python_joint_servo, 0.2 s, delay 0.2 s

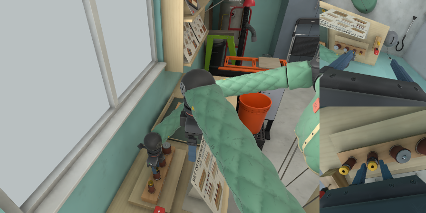R joints 69 11 -84 75 -111 86 67, 834 133 148, 0 0 -100, -4 -100 0, 37. L joints 105 64 -83 121 106 -104 60, 619 319 583, 0 0 -100, 0 100 0, 110. Torso joints 863. Base. Camera 581 770 1058, 25 -77 -59, -96 -26 -6
right.servo_j([1.207, 0.183, -1.465, 1.314, -1.933, 1.508, 1.163])
right.gripper.move(0.037)
left.servo_j([1.834, 1.114, -1.448, 2.116, 1.855, -1.813, 1.044])
left.gripper.move(0.110)
torso.move(0.863)
base.move(0.000, 0.000, 0.000)

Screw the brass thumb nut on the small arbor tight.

right.servo_j([1.257, 0.185, -1.542, 1.314, -1.872, 1.461, 0.290])
